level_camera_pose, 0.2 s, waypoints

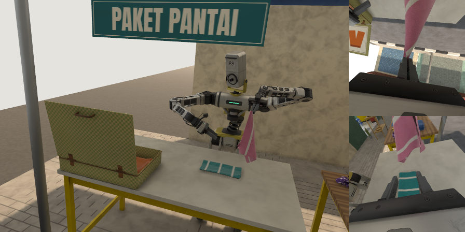R 300 557 1488, 84 50 -21, -24 0 -97, 49. L 500 362 1430, -48 50 -72, 83 0 -56, 3. Base. Camera 808, 2 28 96, 100 -6 0
R575639622584550479476500403049 L625591607452550428583500444003 B500500500

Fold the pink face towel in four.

L625591607451550428583500444002
